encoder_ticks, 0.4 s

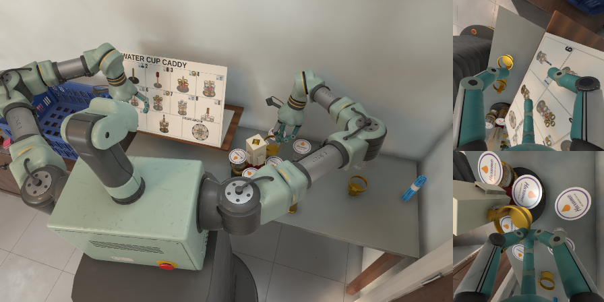R joints 83 56 -93 90 -106 101 -122, 462 -318 953, -22 25 -94, 50 -80 -33, 0, tips 0 -9 147, 4 2 144, -3 2 145. L joints 99 45 -99 106 -117 104 70, 485 229 1039, 0 0 -100, 73 68 0, 73, tips 0 45 147, 38 -22 146, -39 -22 147. Torso joints 428. Base. Camera -232 -266 1859, 56 13 -82, 12 -99 -7
2991,2690,992,3074,838,3202,656,0,0,-9,147,4,2,144,-3,2,145,3178,2563,924,3253,718,3231,2847,73,0,45,147,38,-22,146,-39,-22,147,428,0,0,2048

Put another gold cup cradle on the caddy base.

2985,2689,993,3071,838,3196,656,0,0,-11,147,4,3,144,-3,3,145,3178,2562,924,3253,718,3231,2846,74,0,45,147,39,-22,146,-39,-23,146,428,0,0,2048
